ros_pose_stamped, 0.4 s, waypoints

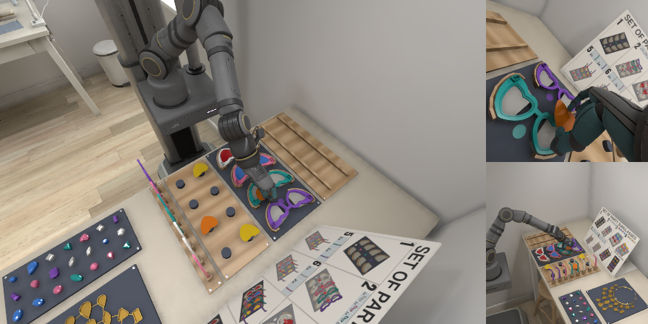R 605 65 862, 0 0 -100, 100 10 0, 22, tips 14 15 91, 14 62 92, 5 38 52. Base. Camera 830 -128 1434, -50 29 -82, 52 85 -2
pose: {position: {x: 0.6046, y: 0.0649, z: 0.8623}, orientation: {x: 0.671, y: 0.741, z: -0.001, w: 0.003}}
gripper: {position: 0.0219}
thumb: {thumb_x: 0.0136, thumb_y: 0.0154, thumb_z: 0.0909}
index: {index_x: 0.0141, index_y: 0.0618, index_z: 0.0921}
middle: {middle_x: 0.0052, middle_y: 0.0378, middle_z: 0.0524}
base: {forward: 0.0000, left: 0.0000, turn_left: 0.000}

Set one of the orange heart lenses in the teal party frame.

pose: {position: {x: 0.5751, y: 0.1318, z: 0.8533}, orientation: {x: 0.671, y: 0.741, z: -0.001, w: 0.001}}
gripper: {position: 0.0066}
thumb: {thumb_x: 0.0136, thumb_y: 0.0192, thumb_z: 0.0897}
index: {index_x: 0.0147, index_y: 0.0562, index_z: 0.0906}
middle: {middle_x: 0.0052, middle_y: 0.0374, middle_z: 0.0529}
base: {forward: -0.0001, left: 0.0002, turn_left: 0.000}
